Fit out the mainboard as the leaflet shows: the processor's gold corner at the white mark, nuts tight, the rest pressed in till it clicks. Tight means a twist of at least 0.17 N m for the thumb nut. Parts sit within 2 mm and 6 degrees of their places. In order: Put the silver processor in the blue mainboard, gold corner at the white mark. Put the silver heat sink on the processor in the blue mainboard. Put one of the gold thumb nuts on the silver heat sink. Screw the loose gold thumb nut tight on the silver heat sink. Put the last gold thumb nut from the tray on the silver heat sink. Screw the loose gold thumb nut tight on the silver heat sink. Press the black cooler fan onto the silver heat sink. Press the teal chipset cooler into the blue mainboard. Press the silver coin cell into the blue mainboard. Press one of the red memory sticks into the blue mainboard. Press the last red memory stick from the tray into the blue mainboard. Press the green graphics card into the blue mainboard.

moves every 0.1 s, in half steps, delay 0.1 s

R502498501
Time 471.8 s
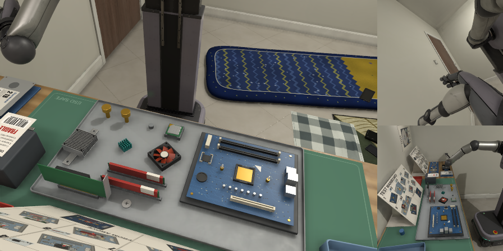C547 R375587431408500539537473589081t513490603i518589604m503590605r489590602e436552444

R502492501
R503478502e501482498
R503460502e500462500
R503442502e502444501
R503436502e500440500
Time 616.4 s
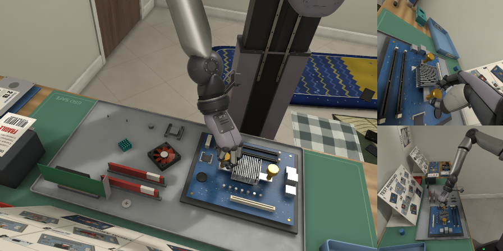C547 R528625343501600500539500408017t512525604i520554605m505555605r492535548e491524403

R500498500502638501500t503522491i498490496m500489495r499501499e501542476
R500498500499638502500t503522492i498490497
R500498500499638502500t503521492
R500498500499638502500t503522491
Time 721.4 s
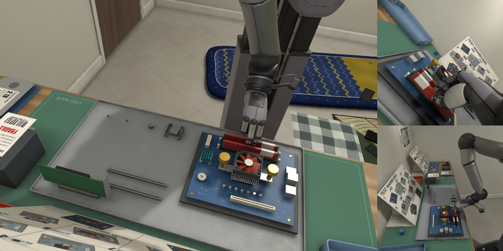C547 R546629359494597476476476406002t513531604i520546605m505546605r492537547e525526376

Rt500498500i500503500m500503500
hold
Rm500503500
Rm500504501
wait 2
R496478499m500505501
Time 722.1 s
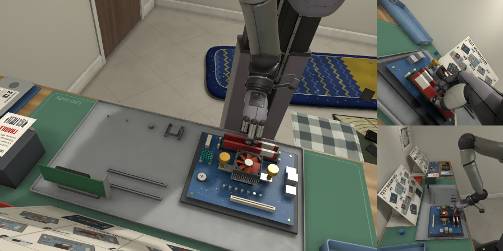C547 R546629359494597476476476406007t513529604i520549605m505547605r492537547e525526376

R487458494497500500500
R460438489493500499500m499504501
R432432482487500500500t500501499m500499500
R400444475482500504500i500501500m500499500r500499503
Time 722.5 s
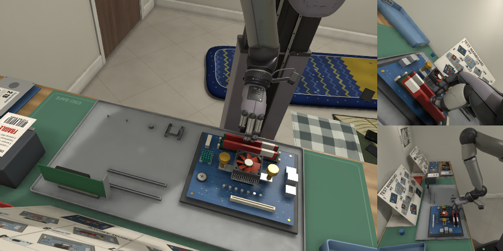C547 R542623358494596474476474407010t513529604i520549605m505552606r492537547e523520379

R381462467480502509500t500496500i500505500m501503500r500499504
R369478463479502514500t500489501i500510500m500509500r500499504
R366486460481502518500r500499504
R365490462485502519500i500507500r500499504e462502526
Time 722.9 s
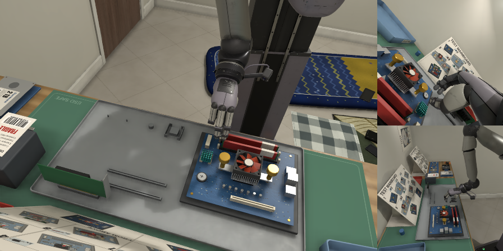C547 R522616352490593464477462410020t513523604i520556605m505556606r492535551e515513387

R365492462489504520500m500502500e467504522
R366492460494504518500r500499502
R366492460498504516500
R364494459504504511500
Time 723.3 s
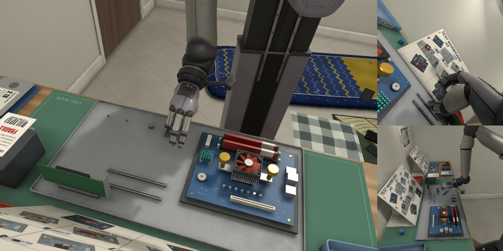C547 R499615345480589459480455413029t513519605i520560605m505560606r492534555e509513391

R363494458508504506500
R361496456514502498500
R362496455519500492500
R365502457522500485500
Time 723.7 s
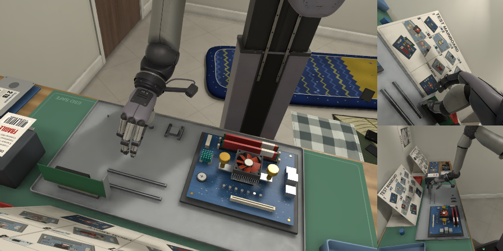C547 R476615338478590463480459411029t513518605i520560605m505560606r492534555e505514394

R374506459525500479500
R394510470522500479500
R415508479518500484500e430566562
R432508487512502489500e460558527
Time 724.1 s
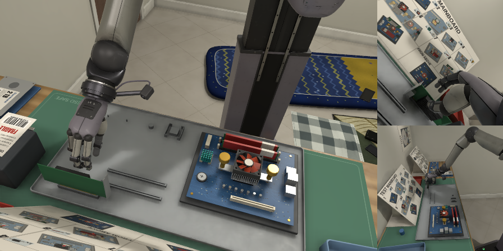C547 R457617332490596475477473406029t513518605i520560605m505560606r492534555e493522402

R448512492509502492500e491544493
R465518493508502493500e510534467
R484518495e511526470
Re506516482
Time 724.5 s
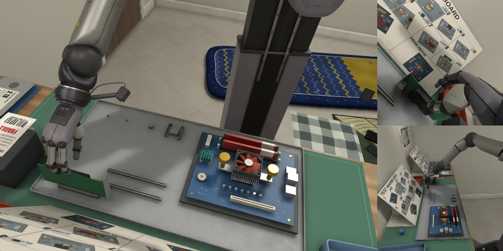C547 R449619330494598481475480405029t513518605i520560605m505560606r492534555e489530404

hold
hold
hold
R503510500
